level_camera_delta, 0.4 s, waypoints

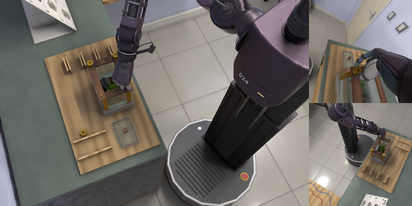R -70 1027 537, 0 100 0, -26 0 -97, 5, tips 3 25 105, 24 48 105, 5 38 59, -8 35 52, -18 34 47. Base. Camera 2066, 2 91 42, 100 -2 0

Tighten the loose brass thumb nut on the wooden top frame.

R500500500500500500495t511507498i493493497m500500500r500500500l500500500 B500500500
